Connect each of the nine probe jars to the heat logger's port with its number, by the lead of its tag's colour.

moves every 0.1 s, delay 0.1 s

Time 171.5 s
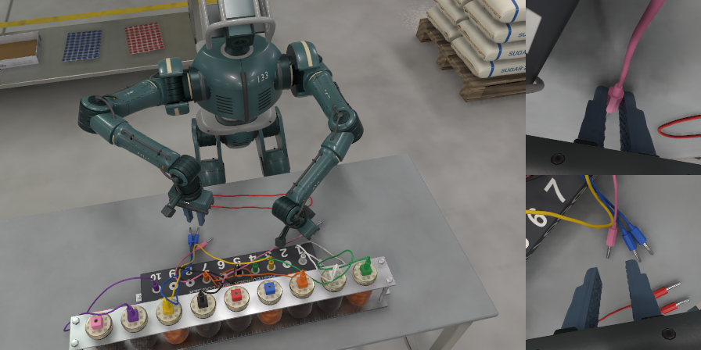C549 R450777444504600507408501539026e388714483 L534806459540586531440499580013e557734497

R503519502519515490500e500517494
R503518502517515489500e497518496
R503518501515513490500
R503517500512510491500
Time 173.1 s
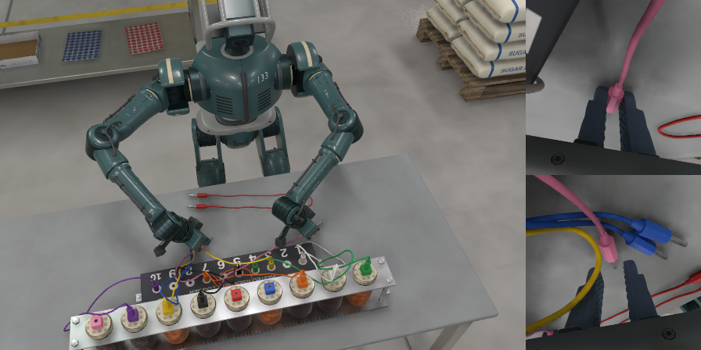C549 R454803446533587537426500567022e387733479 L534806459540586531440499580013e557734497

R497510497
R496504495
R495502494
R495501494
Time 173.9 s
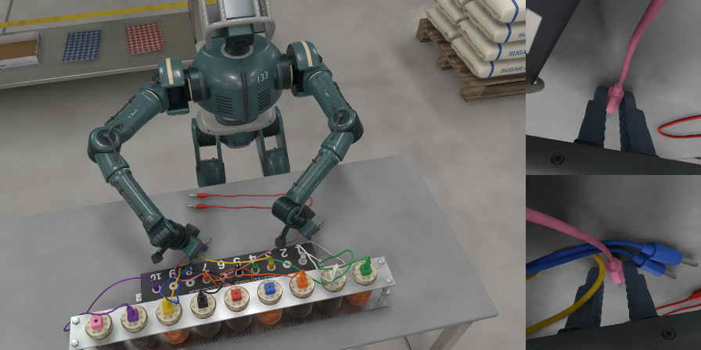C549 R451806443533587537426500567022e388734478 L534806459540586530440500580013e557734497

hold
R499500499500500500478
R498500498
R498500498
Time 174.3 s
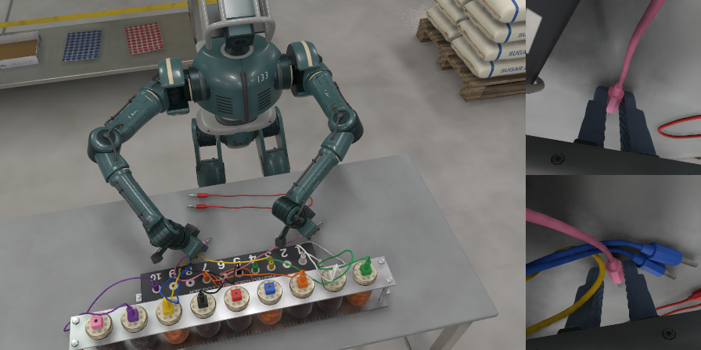C549 R451806443533587537426500567017e388734478 L534806459540586530440500580013e557734497

hold
hold
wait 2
R500493500 L501495499499500500500
R499484501499500501500 L499487498498499501500
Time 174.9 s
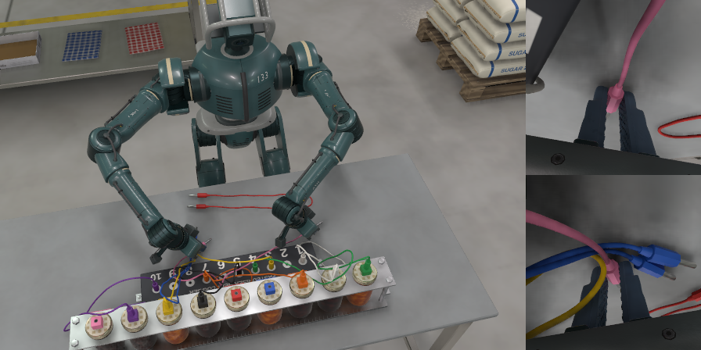C549 R451806443533587537426500567014e388734478 L534806459540586530440500580013e557734497

R497469503497498503500 L492477497496497504500
R493457505494496506500e492472509 L483473496493495508500
R487448506489494509500e489463514 L473473492489491514500
R482446505485492512500 L466477488485488518500
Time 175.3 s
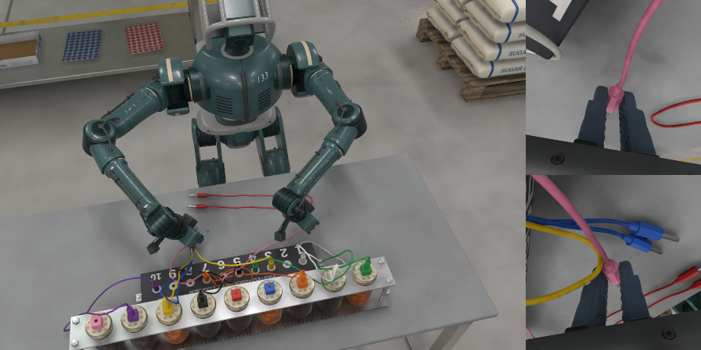C549 R448791444526591531423500564014e383722483 L529796457531592525436501577013e561728499

R478445498482490514500 L462480486482487519500e515488508
R475445490479489515500 L460482485479486519500e516489509
R473450480477489515500 L460485485478486518500e514492508
R471454470476488514500 L461486484478487517500
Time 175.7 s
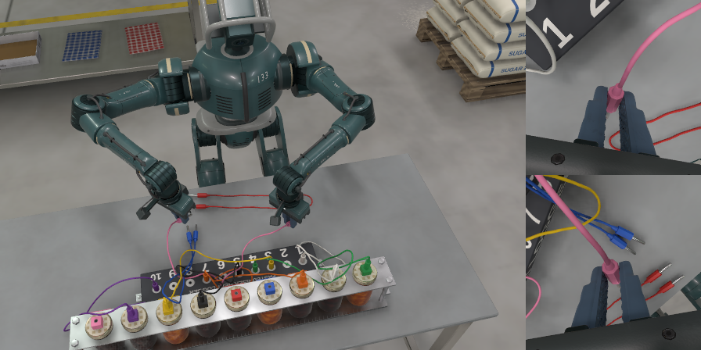C549 R438766442503600504414500551014e380708491 L512788451501600500421501561013e567724503

R470461459475488513500 L462487483477487515500
R470469450474489512500e496491509 L463490483476486514500
R471478444475489510500e496497505 L463492483475486513500
R472484440476489509500e495505501 L464493483475486511500
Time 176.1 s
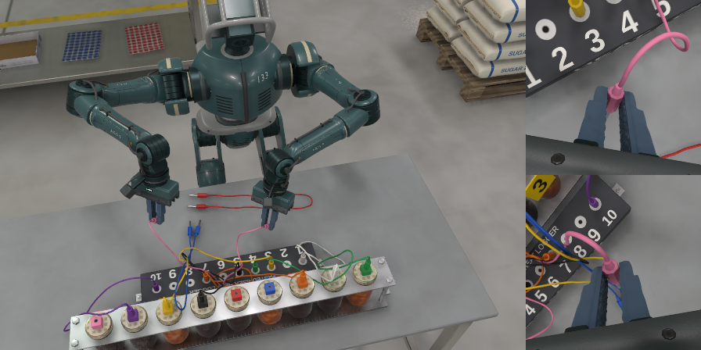C549 R427752426488595471407500537014e379704494 L498783444484593468411501546013e568722504

R473492438477490507500e496510497 L464495484474487510500
R475498437478491505500e498512495 L466497484474487509500
R478503439480492504500e501515491 L469499483476488507500
R479508443483493503500e503517488 L472500481478489506500
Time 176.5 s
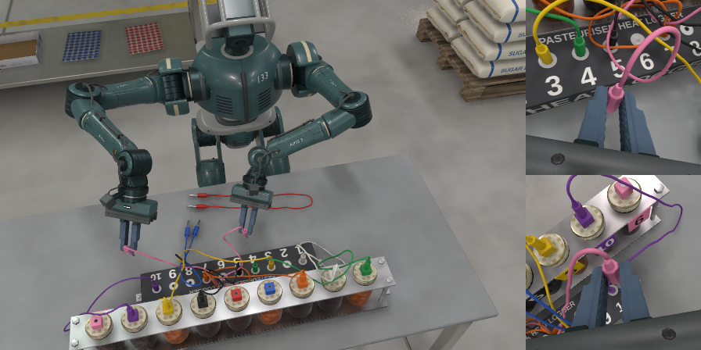C549 R415747399486578439402500522014e377707493 L482781437482571431404501526013e560723500

R480512453488495502500e505516488 L479501477484492504500
R482514464492497501500e507514488 L487502475490495502500
R487512476 L494503479
R492509487 L498502485
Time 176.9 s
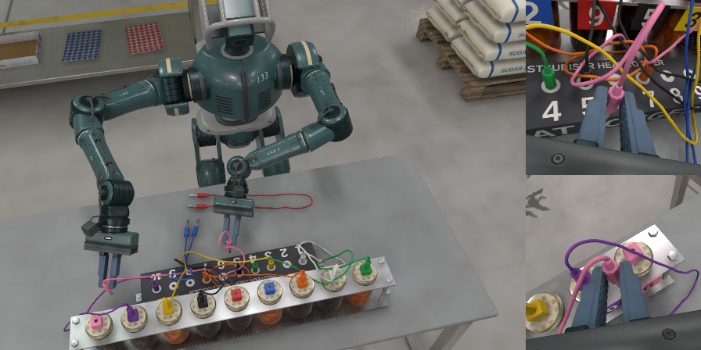C549 R406752377489564424401499514014e381715487 L472782426488550414401500514013e546731495

R497505494 L500501493
hold
hold
hold
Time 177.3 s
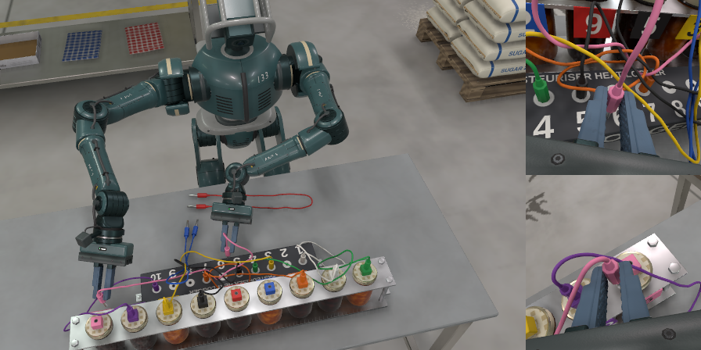C549 R405753374489563423401500514014e381716486 L472782423488550414401500514013e546732495

hold
hold
R496496501 L498486499
R493492500 L497472498
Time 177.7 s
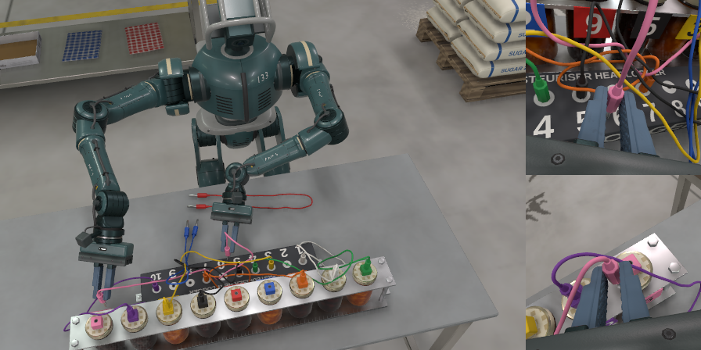C549 R404753374489564424401500514014e381716486 L471780423488550414401500514013e546731495

R491490498 L497469497
R489490496 L497471493
R489493492 L495480487e493490501
R491497488 L494491482e488496499
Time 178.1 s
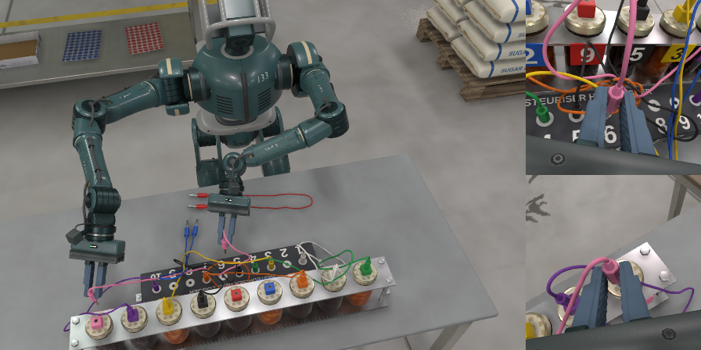C549 R400749373489564424401500514014e381716487 L470769421488550414401500514013e546726496

R496500485 L496499480
R500501486 L498504482
R501506491 L499515488
R500510495 L500525495
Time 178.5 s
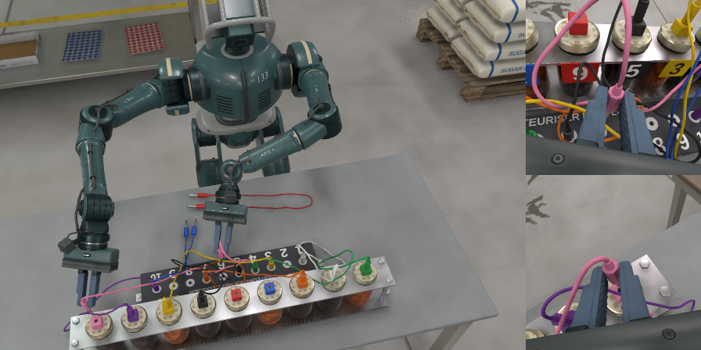C549 R399749367489564424401500514014e386717483 L469769413488550414401500514013e541726495

R500511499 L500531499e497516498
R501510501 L500530501e496515498
R500507501 L499519501
hold
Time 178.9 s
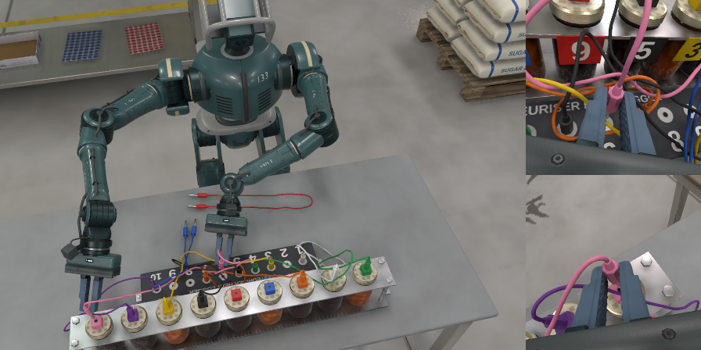C549 R399754367489563423401500514014e386720482 L468782412488550414401500514013e539734494

L500501500
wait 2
R501501501 L500502500
R501502502 L500504500
R500504501 L500505500
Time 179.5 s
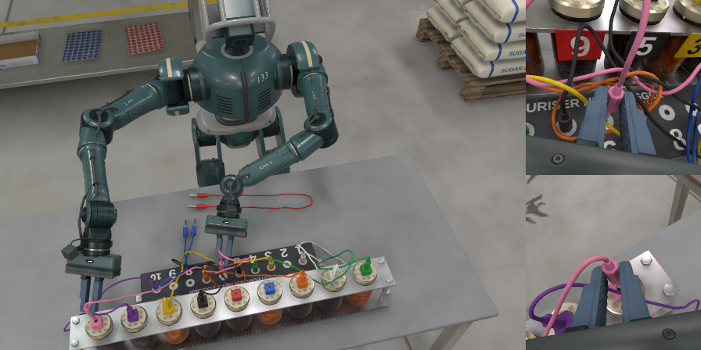C549 R399755367489564424401500514014e385720482 L468783412488550414401500514013e539735494

R499505499 L500505499
R500507498 L500506498
R500507498 L500508498
R500508499 L500509499
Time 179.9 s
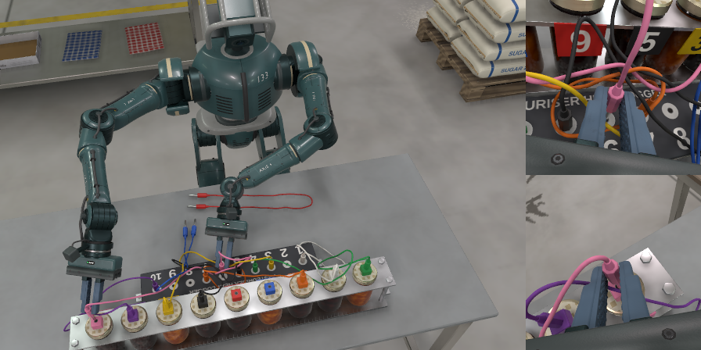C549 R399757367489564424401500514014e386721482 L468785412488550414401500514013e538737494

R500510500 L500510500
L500510500
R499505499 L500510499
hold
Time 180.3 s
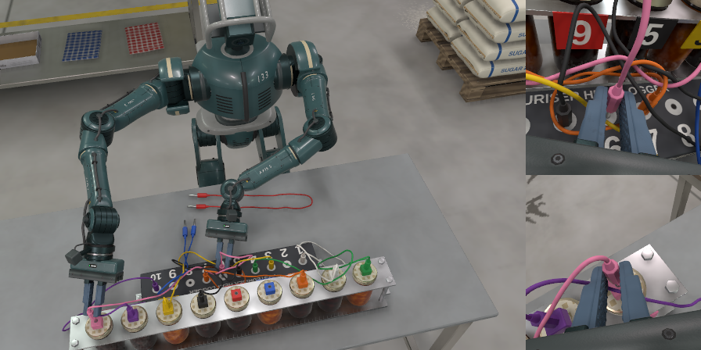C549 R399760367490563423401500514014e385722482 L468788412488550414401500514013e538739494

hold
R499508499502500500500 L500508499501500499500
R500515500503500500500e504502497 L500515499502500499500
R500520500 L501520499503500500500
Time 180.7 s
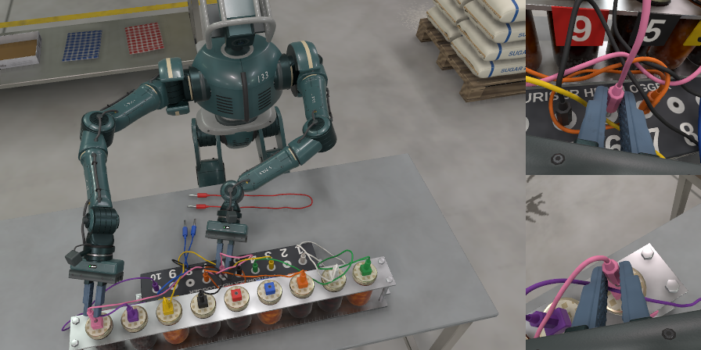C549 R399761367490564424401501514014e386722481 L468789412488550414401500514013e537740494

R500520500503500500500 L501519499e495506499
R499525499 L500525499
R499528499 L500528499
R499522500 L501522499
